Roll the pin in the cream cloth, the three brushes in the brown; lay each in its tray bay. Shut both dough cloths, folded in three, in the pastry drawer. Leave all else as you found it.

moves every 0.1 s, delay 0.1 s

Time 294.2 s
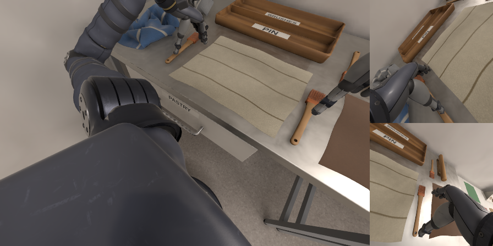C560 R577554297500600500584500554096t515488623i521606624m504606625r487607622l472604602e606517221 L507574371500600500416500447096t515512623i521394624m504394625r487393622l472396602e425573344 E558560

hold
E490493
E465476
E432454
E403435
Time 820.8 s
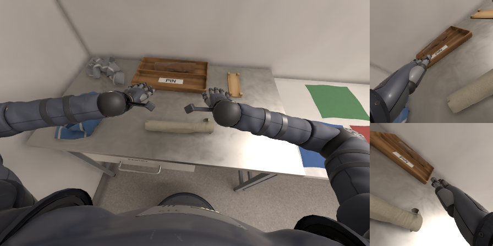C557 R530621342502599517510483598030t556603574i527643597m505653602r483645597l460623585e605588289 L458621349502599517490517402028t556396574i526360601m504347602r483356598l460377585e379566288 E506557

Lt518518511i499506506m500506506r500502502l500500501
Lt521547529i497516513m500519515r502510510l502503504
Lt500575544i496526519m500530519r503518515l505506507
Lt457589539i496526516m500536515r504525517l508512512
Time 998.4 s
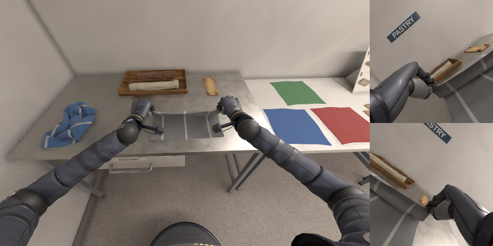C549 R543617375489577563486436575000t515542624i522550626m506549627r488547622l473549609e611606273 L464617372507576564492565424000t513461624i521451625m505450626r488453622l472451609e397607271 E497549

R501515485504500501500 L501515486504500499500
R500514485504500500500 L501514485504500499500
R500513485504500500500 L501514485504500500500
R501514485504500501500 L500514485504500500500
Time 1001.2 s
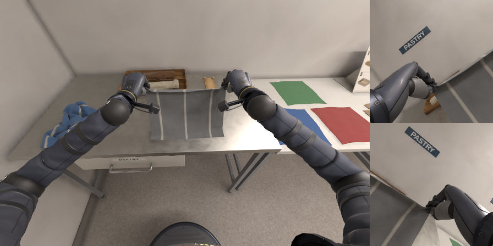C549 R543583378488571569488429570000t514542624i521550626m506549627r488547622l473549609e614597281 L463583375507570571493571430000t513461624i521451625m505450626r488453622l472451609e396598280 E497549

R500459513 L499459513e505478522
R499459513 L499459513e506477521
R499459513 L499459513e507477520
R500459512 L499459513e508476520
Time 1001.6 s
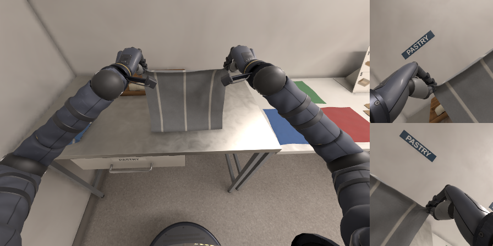C549 R543565384488571569487429570000t514542624i521550626m506549627r488547622l473549609e611588291 L463565380507571571493571430000t513461624i521451625m505450626r488453622l472451609e398589289 E497549

R500458512 L500458512e508475519
R500458512 L500458511500500500500e509474518
R500459511 L499458511e509474516
R500459511 L499459511e510474515
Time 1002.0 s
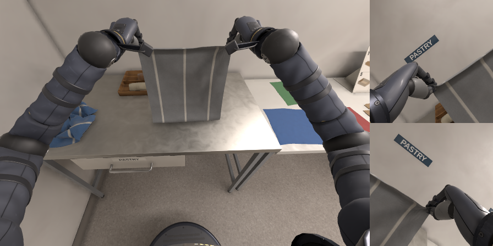C549 R543547389488571569487429570000t514542624i521550626m506549627r488547622l473549609e607578300 L463547386507571570493571430000t513461624i521451625m505450626r488453622l472451609e401578298 E497549

R500458511 L499458511e510472514
R499458511 L500458511
R500458510 L499458510
R500458510 L499459510
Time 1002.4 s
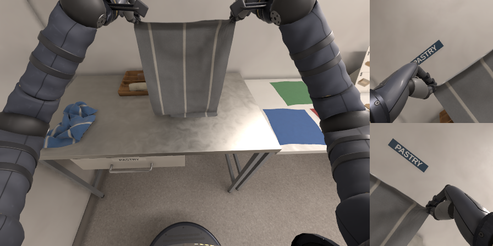C549 R543529394488571569487430570000t514542624i521550626m506549627r488547622l473549609e602567307 L463529391507571570493571430000t513461624i521451625m505450626r488453622l472451609e406566304 E497549

R500458509 L499458510
R500459509 L499459509
R500466507 L500467506
R500476504 L500476504
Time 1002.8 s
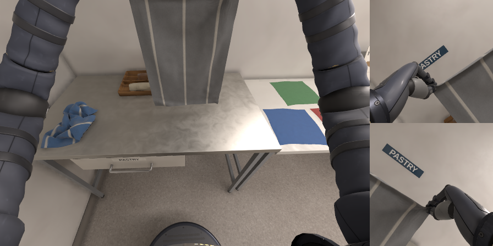C549 R542511398487571569487429570000t514542624i521550626m506549627r488547622l473549609e595555313 L463511395507571570493571430000t513461624i521451625m505450626r488453622l472451609e412553308 E497549

R500488502 L499487502
L500496501
hold
hold
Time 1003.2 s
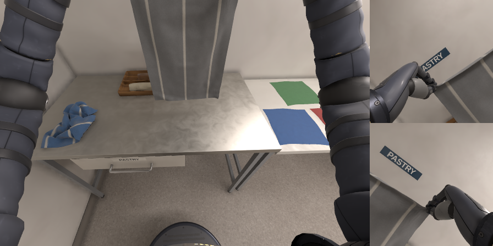C549 R542506399488571570487429570000t514542624i521550626m506549627r488547622l473549609e592550314 L463506396507571570493571430000t513461624i521451625m505450626r488453622l472451609e415548309 E497549

hold
hold
hold
hold
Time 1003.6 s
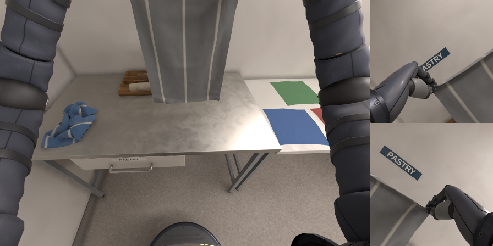C549 R542506399488571570488429569000t514542624i521550626m506549627r488547622l473549609e592550314 L463506396507571570493571430000t513461624i521451625m505450626r488453622l472451609e415548309 E497549

hold
L500499499
hold
hold
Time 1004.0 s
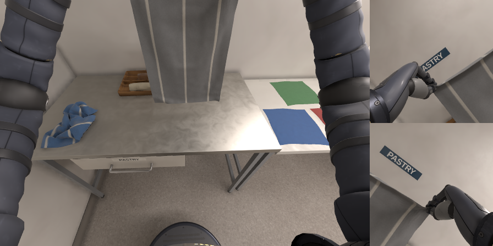C549 R542506399488571570488429569000t514542624i521550626m506549627r488547622l473549609e592550314 L463506396507571570493571430000t513461624i521451625m505450626r488453622l472451609e414548309 E497549

hold
hold
hold
R500504500499500500500 L499505499499500500500
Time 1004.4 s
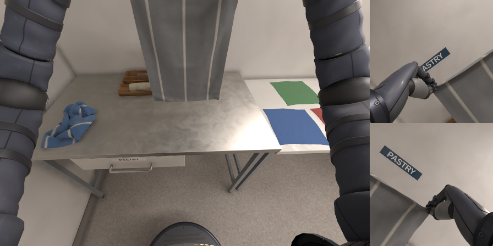C549 R542506399488571570488429569000t514542624i521550626m506549627r488547622l473549609e592550314 L463506396507571571493571430000t513461624i521451625m505450626r488453622l472451609e414548309 E497549

R500509499 L499510499
R500514497499500500500 L500515497499500500500
R500517496498500500500e509508496 L500518495498500500500e491510497
R501518494498500500500 L500519494
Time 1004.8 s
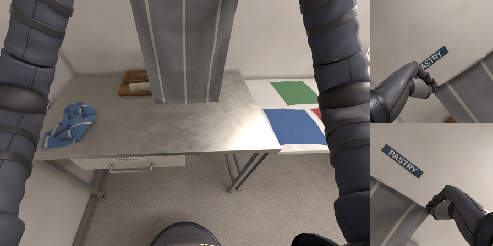C549 R542511399488572569488430571000t514542624i521550626m506549627r488547622l473549609e593553314 L463511395507572569493570429000t513461624i521451625m505450626r488453622l472451609e413551309 E497549

R501516491498500499500 L500516492498500500500
R501514488 L500514488498500500500
R500513486499499500500 L500513485498500500500
R501512483498500500500 L500512483
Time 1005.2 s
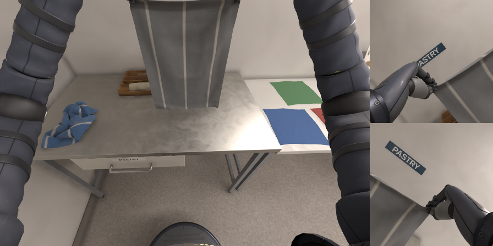C549 R543518394488573567487432572000t514542624i521550626m506549627r488547622l473549609e597556311 L463518391507573567493568427000t513461624i521451625m505450626r488453622l472451609e410555307 E497549

R501510482 L501510482499500500500
R501508481 L500509482
R501507481499500500500 L500507481498500501500
R501506481498500500500 L501506481
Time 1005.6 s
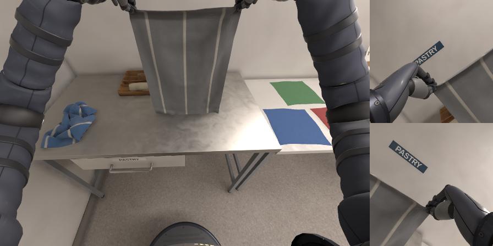C549 R543523386488574566487433573000t514542624i521550626m506549627r488547622l473549609e601560309 L463523383507574566493567426000t513461624i521451625m505450626r488453622l472451609e407559305 E497549

R501506481 L501506481498500500500
R500506480499499499500 L500506480
R501506480498499499500 L500505480499500500500
R501506481 L501506481498500500500e491502495
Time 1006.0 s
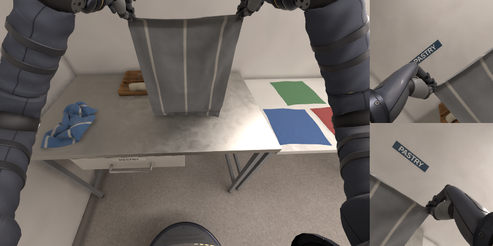C549 R543526378488576564486435574000t514542624i521550626m506549627r488547622l473549609e605562306 L463526374507576565493565425000t513461624i521451625m505450626r488453622l472451609e404561304 E497549

R501507482498500500500 L501508482498501501500
R501509483498499500500 L501509483498502501500
R500511484497498499500 L500510484497502500500
R501512485497497499500 L500511484497502500500
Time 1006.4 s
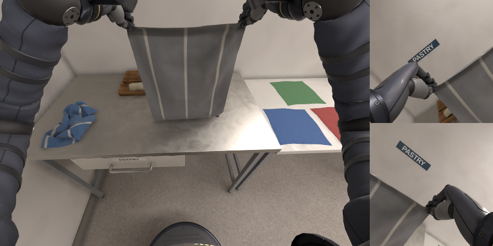C549 R544529370487577562485437576000t514542624i521550626m506549627r488547622l473549609e608564304 L464530367507578563491563423000t513461624i521451625m505450626r488453622l472451609e401562302 E497549

R501512485498497499500 L500513484498503500500
R501513484498498499500 L500513485498503500500
R501513484497498500500e512502489 L500513485497502501500
R501512485497498500500e510501490 L500513484497502501500
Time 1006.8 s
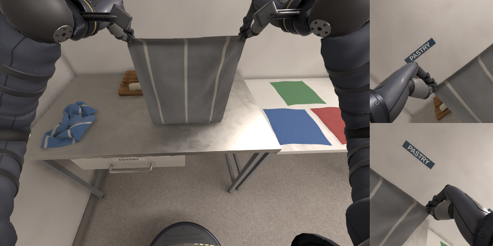C549 R544535363486580559482440578000t514542624i521550626m506549627r488547622l473549609e612566300 L464535360509580560488561421000t513461624i521451625m505450626r488453622l472451609e398565299 E497549

R501513485497498499500 L501512484497502500500
R501513484498498499500 L501512485497502500500
R501512484498498499500 L500512485498502501500
R501511485497498499500 L500512484498502501500
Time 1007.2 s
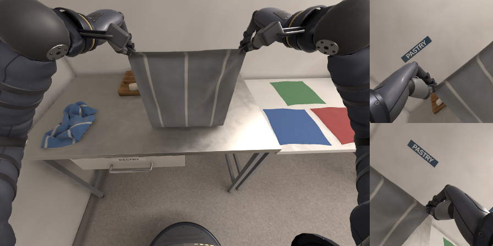C549 R544541356485582556479442579000t514542624i521550626m506549627r488547622l473549609e616568296 L464541353510582556486557419000t513461624i521451625m505450626r488453622l472451609e395568296 E497549

R501512485497498499500 L500512484497502501500
R500512484498498499500 L500512484497502500500
R501512485498498500500 L500512485498502500500
R501510488498498500500 L500510488498501501500
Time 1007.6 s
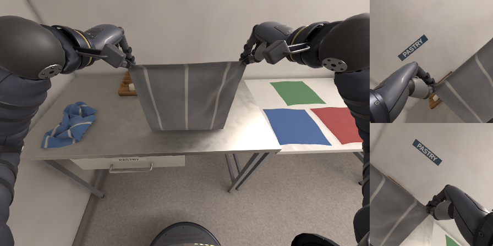C549 R544547349484584552476445580000t514542624i521550626m506549627r488547622l473549609e619570291 L464547346512584553483554418000t513461624i521451625m505450626r488453622l472451609e393571293 E497549

R501507491498499499500 L500507491
L500504496499501500500
R500501499
hold
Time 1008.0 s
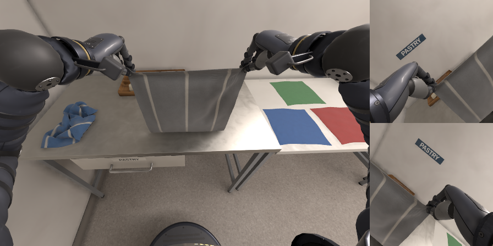C549 R545549346484585550475447581000t514542624i521550626m506549627r488547622l473549609e621571289 L465549343512585552482553417000t513461624i521451625m505450626r488453622l472451609e391572292 E497549

hold
L500499499
hold
R500501503 L500501503
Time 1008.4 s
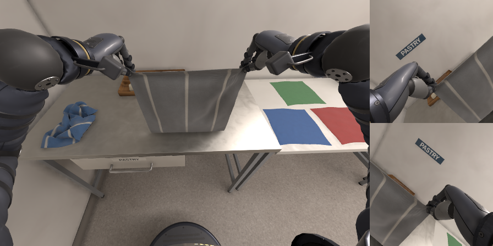C549 R545549346484585550475447581000t514542624i521550626m506549627r488547622l473549609e621571289 L465549342512585552481553417000t513461624i521451625m505450626r488453622l472451609e391572292 E497549

R500503508 L500503508
R500507513 L499506513
R500510517 L499509517
R500512519 L499511519500499500500
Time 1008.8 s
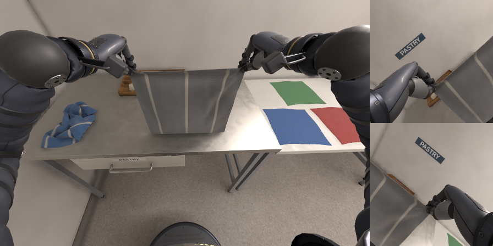C549 R544551350484585550475447581000t514542624i521550626m506549627r488547622l473549609e621572289 L465551347512585552481553417000t513461624i521451625m505450626r488453622l472451609e392573292 E497549

R499513519500501500500 L499513519
R499515518 L499515518499499501500
R500516517499501499500 L499516517
R500516517499502499500 L500516516500499500500
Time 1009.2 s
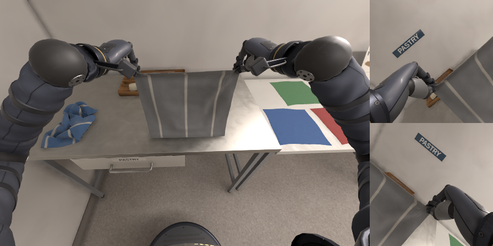C549 R544558358485585550476448582000t514542624i521550626m506549627r488547622l473549609e619576289 L464557355510586551482552416000t513461624i521451625m505450626r488453622l472451609e393577291 E497549

R499517516499502500500 L499518516499498500500
R499518516 L499518516499498500500
R500518516499501500500 L499518516e502506498
R500518516 L499518516500499500500e501506498
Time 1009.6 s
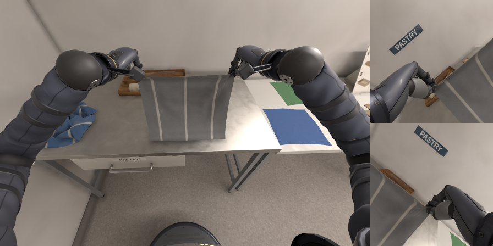C549 R544565366486586549477449583000t514542624i521550626m506549627r488547622l473549609e617579290 L464565362509586550484551415000t513461624i521451625m505450626r488453622l472451609e394581290 E497549

R499517516500502499500 L499517516499498500500e502507499
R499516516500502499500 L499517516
R499517516500502500500 L499518516500498500500
R500518516500502500500 L500517516
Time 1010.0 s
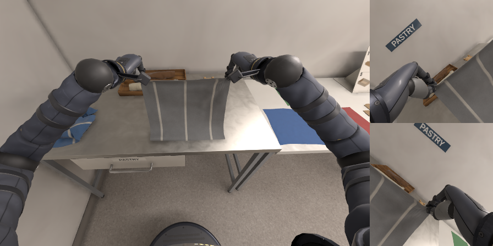C549 R543573373488587548479450584000t514542624i521550626m506549627r488547622l473549609e614583291 L464573369508587549486550414000t513461624i521451625m505450626r488453622l472451609e395584290 E497549

R500517516500502500500 L500517516500498500500
R500517515500502500500 L499517516500498500500
R499517516500502500500 L499517516500498500500
R499516516500502500500 L499517516500498500500
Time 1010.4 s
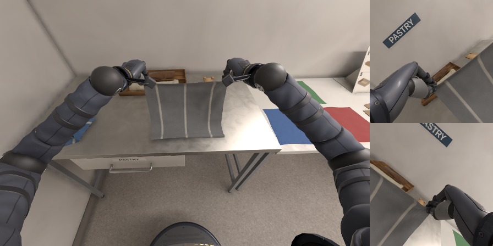C549 R543581380489587548482450585000t514542624i521550626m506549627r488547622l473549609e611587292 L463581377507587549489550414000t513461624i521451625m505450626r488453622l472451609e398587290 E497549

R500516517500502500500 L499516516500498500500
R499515517500502500500 L499515517501498500500
R499514518 L499514518
R499513519e493502505 L499513519
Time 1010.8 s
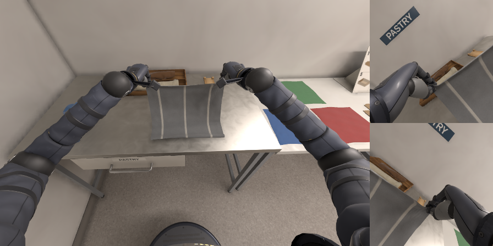C549 R543588388491587549484451585000t514542624i521550626m506549627r488547622l473549609e607590293 L463588384505587550491550414000t513461624i521451625m505450626r488453622l472451609e401590291 E497549

R500512519e494500505 L499512520
R500510517 L499510517
R500507514 L500507513
R500504508 L500503508
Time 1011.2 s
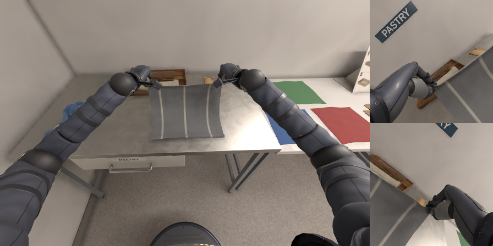C549 R543593396491587548484451585000t514542624i521550626m506549627r488547622l473549609e604591296 L463593392505587550491550414000t513461624i521451625m505450626r488453622l472451609e404591292 E497549

hold
hold
hold
hold
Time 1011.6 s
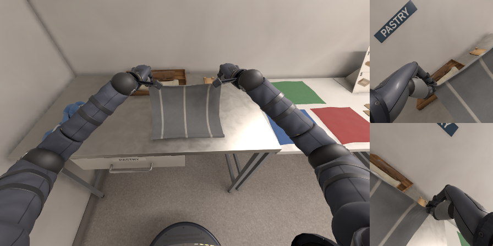C549 R542594397491587549484450585000t514542624i521550626m506549627r488547622l473549609e603591297 L463593394505586550491550414000t513461624i521451625m505450626r488453622l472451609e405591293 E497549

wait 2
R500502496501501500500 L500503496
R500504492502501500500 L500506492501500500500
R501507487503500500500 L500508487503500500500
R501510484504500500500 L499510484504500500500e491509487
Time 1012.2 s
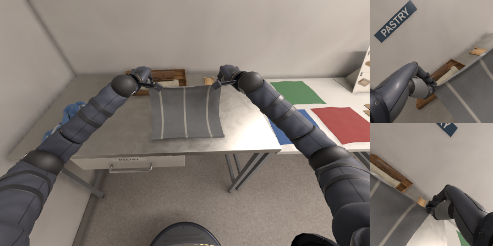C549 R542595395491586550485449585000t514542624i521550626m506549627r488547622l473549609e603592295 L463595392505586551491551414000t513461624i521451625m505450626r488453622l472451609e405593292 E497549

R501512484504501501500 L500512484504500500500e491510486
R501513484504500501500 L500514485503500499500
R501514485504500500500 L501514485503500499500
R501514485504500500500 L501514485504500500500
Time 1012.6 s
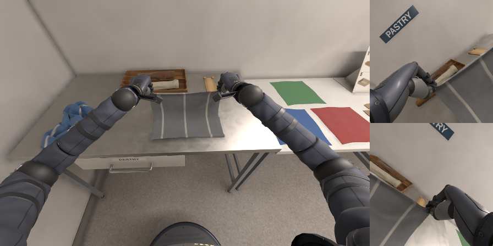C549 R543599389490583555486444581000t514542624i521550626m506549627r488547622l473549609e607597288 L463600386506583555492556417000t513461624i521451625m505450626r488453622l472451609e401597286 E497549

R501514485503500501500 L500514485504500500500
R501515485503500501500 L500515485503500499500
R501515486504500500500 L500515485503500500500
R501515486504500500500 L500515485504500500500
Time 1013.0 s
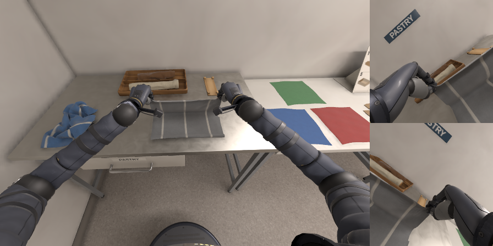C549 R543606382489580560486439578000t514542624i521550626m506549627r488547622l473549609e609603280 L463606379506580560492560421000t513461624i521451625m505450626r488453622l472451609e400603279 E497549

R501515486503500501500 L500514486504500499500
R501515485503500501500e502509481 L500514486504500500500
R501515485504500501500e502509481 L500515486503500500500
R501515486504500500500 L501515485503500500500e498509483
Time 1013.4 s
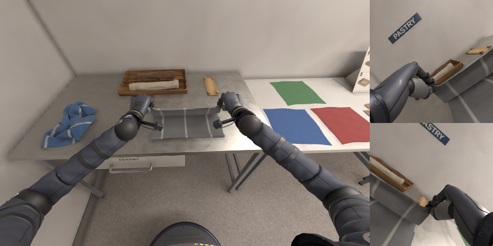C549 R543612376488576564487435575000t514542624i521550626m506549627r488547622l473549609e610608272 L463612373506576565492565424000t513461624i521451625m505450626r488453622l472451609e399609270 E497549

R501516486504500500500 L501515485504500500500e499509482
R500515486504500501500 L500515486504500499500
R500515485504500501500 L500515486504500499500
R501515485504500501500 L501515486504500500500
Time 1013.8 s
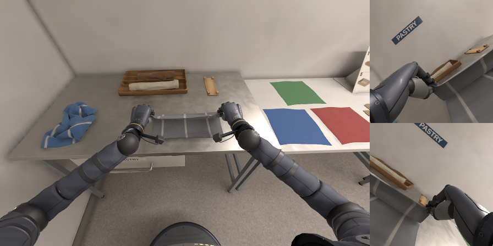C549 R544619370488572568487430571000t514542624i521550626m506549627r488547622l473549609e609612263 L464619367507572569493569428000t513461624i521451625m505450626r488453622l472451609e398613262 E497549

R501515486503501500500 L501515485504500500500
R501515486503500500500 L500515486504500499500
R500515486504500501500 L500515486503500499500
R500515487504500501500 L500515486503500500500e503507482
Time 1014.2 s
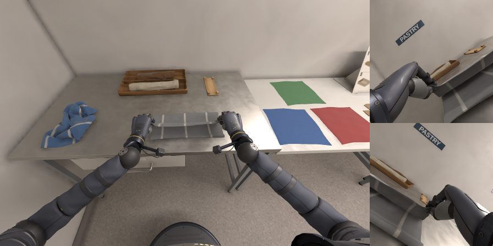C549 R544625364487568572488427567000t514542624i521550626m506548627r488547622l473549609e607618252 L464625361507568573493573432000t513461624i521451625m505450626r488453622l472451609e400618253 E497549

R500512489503500501500 L500512489503500500500e502505486
R501508492502500500500 L500509492502500500500
R501505496
L500501499
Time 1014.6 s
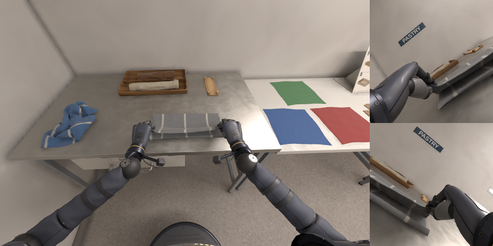C549 R544630359487564575489423563000t514542624i521550626m506548627r488547622l473549609e602622243 L464631356508565576493576435000t513461624i521451625m505451626r488453622l472451609e401620246 E497549

hold
hold
hold
R500501499 L500501499
R500502498499500500500 L500503498499500500500
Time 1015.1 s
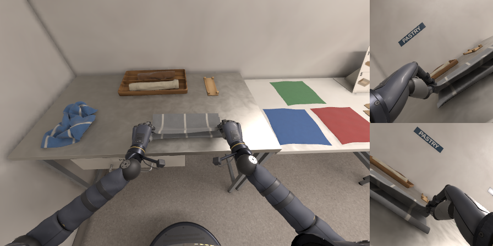C549 R544631359487564575489423563000t514542624i521550626m506548627r488547622l473549609e602622242 L464631355507565576493576435000t513461624i521451625m505451626r488453622l472451609e401621246 E497549

R500504496497500500500 L500505496498500500500
R501506494497500499500 L500506495497500500500
R500507494497500499500 L500506494496500500500
R500506495496500499500 L500505494496500500500
